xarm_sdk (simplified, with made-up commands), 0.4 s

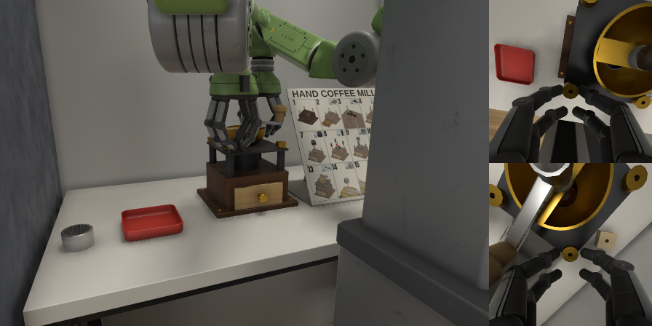R 525 -90 157, 0 0 -100, 77 63 0, 30, tips 19 -23 146, 18 23 146, -18 22 146, -18 -22 146. L 375 46 161, 0 0 -100, 15 -99 0, 19, tips 19 17 147, 18 -18 147, -18 -11 144, -18 11 145. Base. Camera -238 289 287, 89 -39 -25, -40 -92 0
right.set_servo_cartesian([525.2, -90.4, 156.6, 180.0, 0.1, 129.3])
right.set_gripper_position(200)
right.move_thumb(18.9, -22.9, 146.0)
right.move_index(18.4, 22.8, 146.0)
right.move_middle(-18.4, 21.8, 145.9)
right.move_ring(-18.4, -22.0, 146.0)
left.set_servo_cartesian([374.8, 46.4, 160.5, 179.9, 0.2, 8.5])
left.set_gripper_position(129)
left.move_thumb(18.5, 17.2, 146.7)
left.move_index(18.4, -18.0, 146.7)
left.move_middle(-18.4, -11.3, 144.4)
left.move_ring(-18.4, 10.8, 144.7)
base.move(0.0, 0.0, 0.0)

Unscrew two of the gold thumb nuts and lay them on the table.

right.set_servo_cartesian([525.2, -90.2, 156.5, 180.0, 0.0, 129.7])
right.set_gripper_position(151)
right.move_thumb(18.2, -18.7, 146.8)
right.move_index(18.4, 18.9, 147.0)
right.move_middle(-18.4, 18.8, 147.0)
right.move_ring(-18.4, -18.1, 146.5)
left.set_servo_cartesian([374.8, 46.4, 160.7, 180.0, 0.2, 8.5])
left.set_gripper_position(27)
left.move_thumb(18.5, 13.2, 144.8)
left.move_index(18.4, -12.1, 145.0)
left.move_middle(-18.4, -13.7, 145.1)
left.move_ring(-18.4, 12.3, 144.6)
base.move(0.1, 0.1, 0.0)
